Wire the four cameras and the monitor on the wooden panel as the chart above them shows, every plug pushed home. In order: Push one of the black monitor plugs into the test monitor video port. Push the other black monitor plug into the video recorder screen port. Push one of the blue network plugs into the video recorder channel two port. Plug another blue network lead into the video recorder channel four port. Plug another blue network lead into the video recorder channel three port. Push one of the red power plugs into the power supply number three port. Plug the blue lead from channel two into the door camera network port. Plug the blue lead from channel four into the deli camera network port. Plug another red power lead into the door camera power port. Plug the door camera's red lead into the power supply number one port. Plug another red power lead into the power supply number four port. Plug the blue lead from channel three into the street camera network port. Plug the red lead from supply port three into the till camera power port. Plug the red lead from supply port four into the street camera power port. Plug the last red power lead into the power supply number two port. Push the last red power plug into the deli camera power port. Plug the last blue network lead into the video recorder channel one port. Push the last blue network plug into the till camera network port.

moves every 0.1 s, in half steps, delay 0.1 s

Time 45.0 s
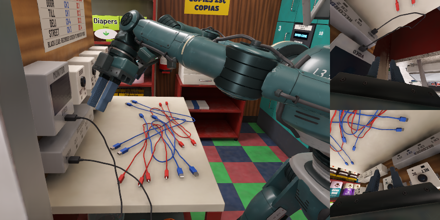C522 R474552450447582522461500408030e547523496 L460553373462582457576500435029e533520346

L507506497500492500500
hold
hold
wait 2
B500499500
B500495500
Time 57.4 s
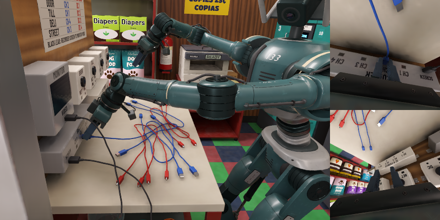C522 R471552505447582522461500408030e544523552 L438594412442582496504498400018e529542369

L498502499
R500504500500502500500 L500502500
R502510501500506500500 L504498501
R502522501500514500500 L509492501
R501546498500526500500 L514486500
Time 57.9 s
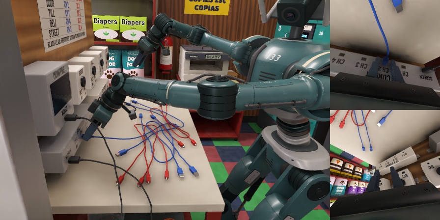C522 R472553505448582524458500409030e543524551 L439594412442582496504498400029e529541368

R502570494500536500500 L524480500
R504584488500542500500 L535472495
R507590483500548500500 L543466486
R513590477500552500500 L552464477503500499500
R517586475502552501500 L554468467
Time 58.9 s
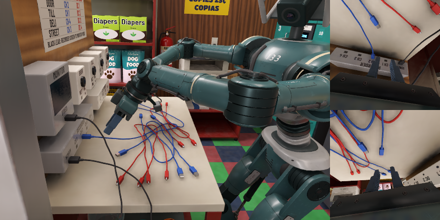C522 R476594497478582553408500461030e528538530 L459582401442581497504500400029e539534345

R501518498 L507500490
R501506498500500500500
hold
R500500500
hold
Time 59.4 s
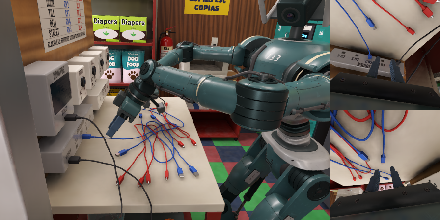C522 R477599496480582554406500465030e528540528 L461582398443582498504500400029e541534342

hold
R501510503500516500500
R501522503500530500500
R500528500500534500500
R501526498500532500500e490510469
R501528498500520500500e495498479
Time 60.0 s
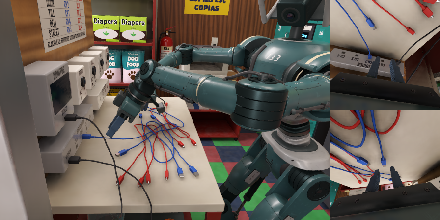C522 R477603497490582557402500482030e526544525 L461582398443582498504500400029e541534342

R500530500
R499524502
R500518500
R500512500
R498506499
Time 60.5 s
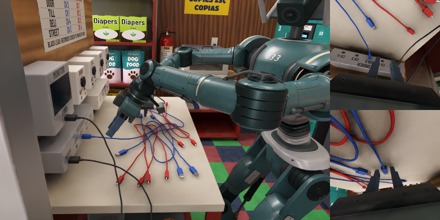C522 R477610497495582557400500491030e525545521 L461582398443582498504500400029e541534342

R498504499
R500504500500500500471
hold
hold
hold
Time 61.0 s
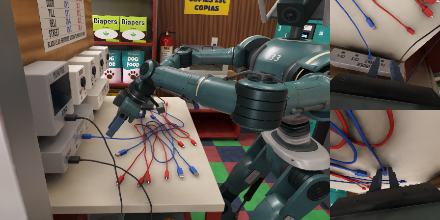C522 R476610496494582557400500491015e525545521 L461582398443582498504500400029e541534342

hold
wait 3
R502498501
R500488500
R494466498500496500500
R488444496499488502500
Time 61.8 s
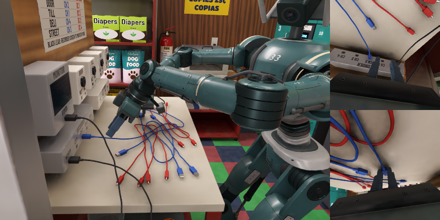C522 R477608496495582557400500491014e525545521 L461582398443582498504500400029e541534342

R478426490500476500500
R464418482500464500500
R452428467500450500500
R446444455500440500500
R446462441500434500500
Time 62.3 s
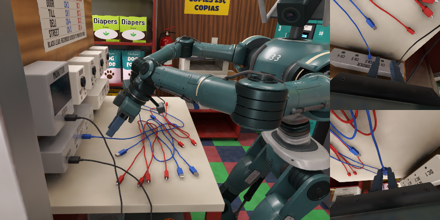C522 R466588489473582550412500452014e525533521 L461582398443582498504500400029e541534342

R447472432499432502500
R453480424499430502500
R461486420499430502500
R471492415499430502500
R478494412499432502500
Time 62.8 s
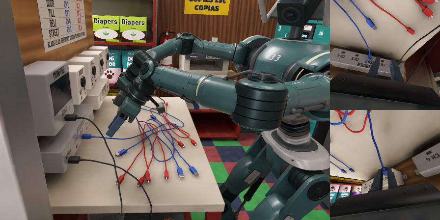C522 R454582468447582523461500408014e525530517 L461582398443582498504500400029e541534342

R483496418500438500500
R485496429498444499500
R490498452497462501500
R494500474499480502500
R498500489500490500500
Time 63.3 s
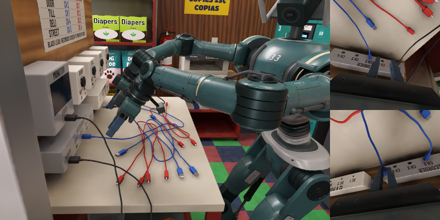C522 R450582452442581498502500400014e524531515 L461582398443582498504500400029e541534342

hold
hold
R500500500
hold
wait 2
R496512492
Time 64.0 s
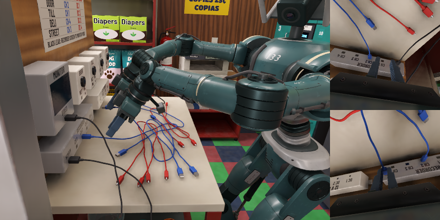C522 R450582451442582497504500400014e524531515 L461582398443582498504500400029e541534342

R491528482
R483542471500502500500
R478548468
R475536476
R472518488
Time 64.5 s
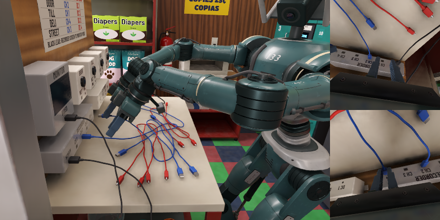C522 R447590446443582498503500400014e522536507 L461582398443582498504500400029e541534342

R475506495
R480502498
R486498500
R491498499
R496500499
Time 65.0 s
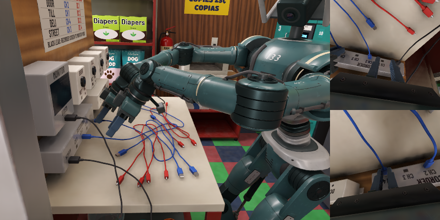C522 R441592444442582498503500400014e522539501 L461582398443582498504500400029e541534342

hold
R497498501
hold
hold
R490500500
R483500500
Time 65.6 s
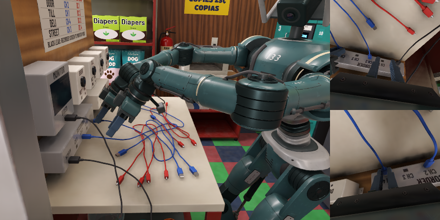C522 R440592444443582498503500400014e522539500 L461582398443582498504500400029e541534342

R478500500
R478500500
R480500501
hold
hold
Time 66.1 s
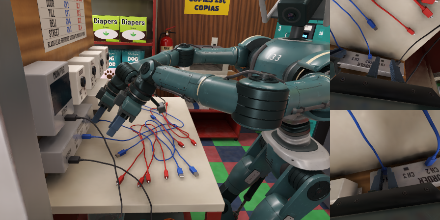C522 R438592444444583498503500400014e522540497 L461582398443582498504500400029e541534342

hold
R496500499
R502500501
R504500501
hold
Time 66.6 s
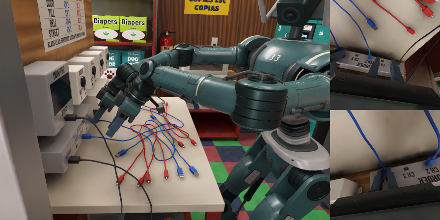C522 R438592444442582498503499400014e522539498 L461582398443582498504500400029e541534342

hold
R503500499500500500515
hold
hold
R502500501
hold
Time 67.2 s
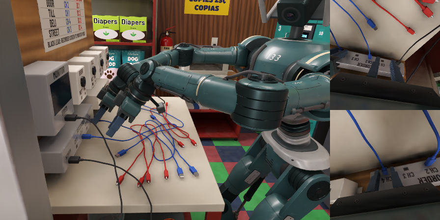C522 R438592444442581498503499400029e522539499 L461582398443582498504500400029e541534342

R504496501
R509490501 L498500499
R521480505500502500500 L499500497
R534470511500504500500 L501500496
R547464527500510500500 L500500493
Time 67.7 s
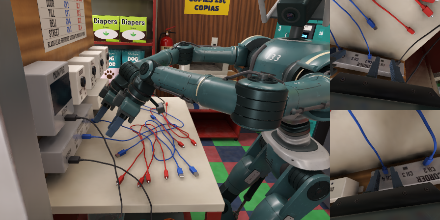C522 R441590445442581498502499400029e522538502 L461582398443582498504500400029e541534342

R552464548501516498500 L501500491
R540472576501522498500 L502500487
R522484598501526498500 L501500484
R508494612501528498500 L499500480
R499498621500530500500 L500500478
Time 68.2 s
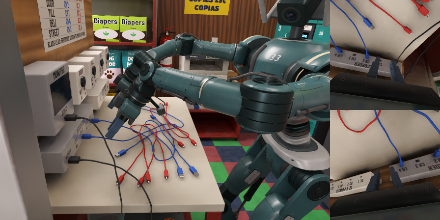C522 R452582461442581508486500401029e525530518 L461582395443582498504500400029e542534340

R498502623500532500500 L500500478
R499506621501530498500 L501500477
R501512622501530498500 L500500476
R505516620500532500500 L500500478
R507522617500532500500 L499500480
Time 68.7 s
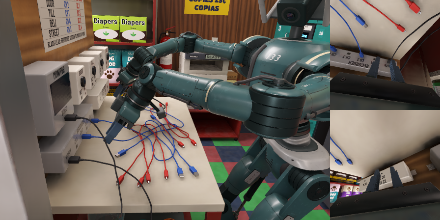C522 R452583494447582524458500409029e531531536 L461582388443582498504500400029e545535336

R510524616501530498500 L500500483
R511532607501530498500 L500500486
R513540594500528500500 L502500489
R513544572500522500500 L501500491
R511546551500516500500
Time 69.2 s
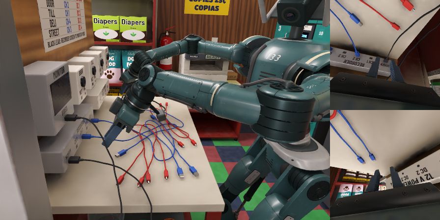C522 R455592526457582538433500426029e539536548 L461582384443582498504500400029e547535333

R508534530 L499500497
R505520513501504498500
R502506504
hold
R500500500
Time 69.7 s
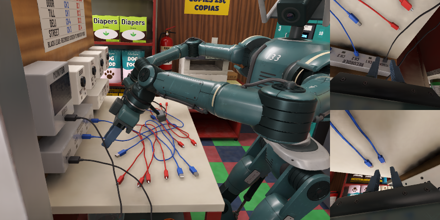C522 R457599532460582541428500430029e540538549 L461582383443582498504500400029e548535333

L500500500
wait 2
R501512503499490502500
R504522505499480502500
R505526506500476500500
R504526505500478500500
R502530501500488500500
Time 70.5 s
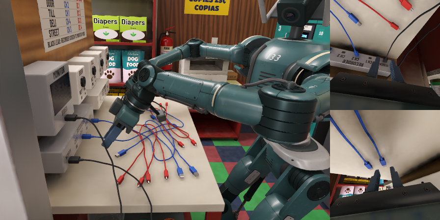C522 R457603533455582536437500422029e543539553 L461582383443582498504500400029e548535333

R502532501500496500500
R500526500
R500516500
R500510500
R500508500
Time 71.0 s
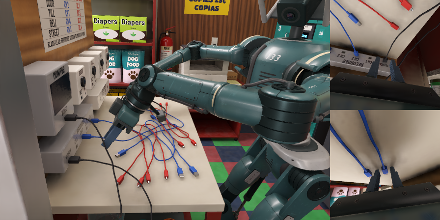C522 R458610533453582533442500419029e543542553 L461582383443582498504500400029e548535333

hold
hold
R500504500500500500471
hold
hold
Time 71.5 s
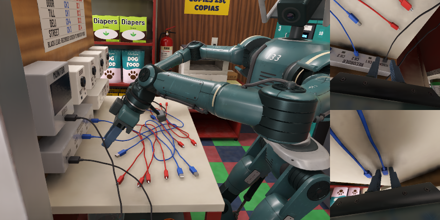C522 R458610533453582533442500419018e544542553 L461582383443582498504500400029e548535333

hold
hold
hold
R500498500
R498490499
R497468493500498500500
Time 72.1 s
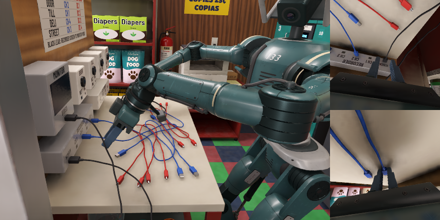C522 R458610533453582533442500419014e544542553 L461582383443582498504500400029e548535333

R497446486500496500500e501472503
R495426468500492500500
R492420448500486500500
R489430424500482500500
R488446404500480500500
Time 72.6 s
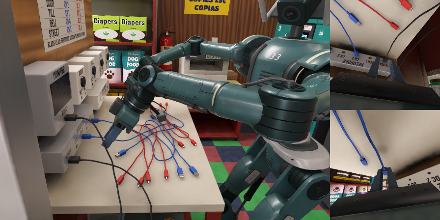C522 R456593524450582529449499414014e542534552 L461582383443582498504500400029e547534333

R488462390500480500500
R489472381500480500500
R491478379500480500500
R493480379500478500500e463482433
R495486377500478500500e467486431
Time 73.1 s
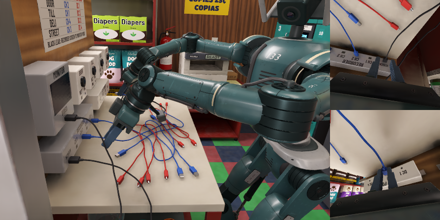C522 R453584496446582520465500406014e534531540 L461582383443582498504500400029e547534333

R496490378500478500500
R499496378497478501500
R500498376497476501500
R499498381499476502500
R497498384500478500500
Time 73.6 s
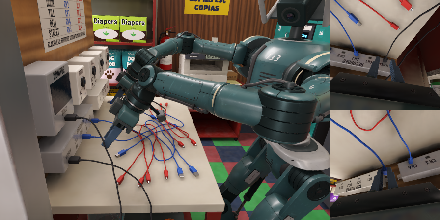C522 R452582462443582508486500401014e525530520 L461582383443582498504500400029e548535333

R493500401500480500500
R492500419499482502500
R494500449499488502500
R495498472
hold
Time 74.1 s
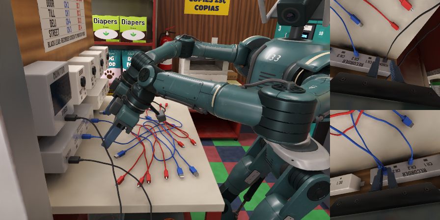C522 R451582438442582498503500400014e523531502 L461582383443582498504500400029e548535333

R499500497
hold
hold
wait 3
R496512492
R491528482
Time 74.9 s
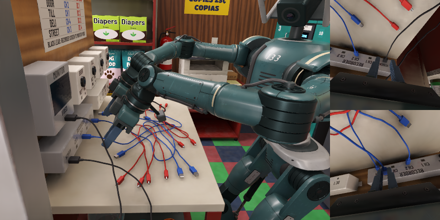C522 R450582436442581498503499400014e522532500 L461582383443582498504500400029e548535333

R485542473
R479548466
R475536476
R472520488
R473506496
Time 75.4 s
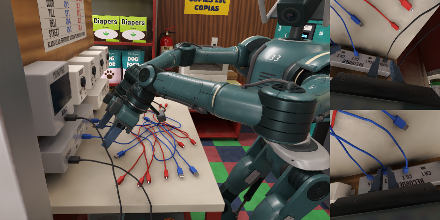C522 R446591430442582498503500400014e523538490 L461582383443582498504500400029e548535333

R480500498
R486500500
R489500498
hold
hold
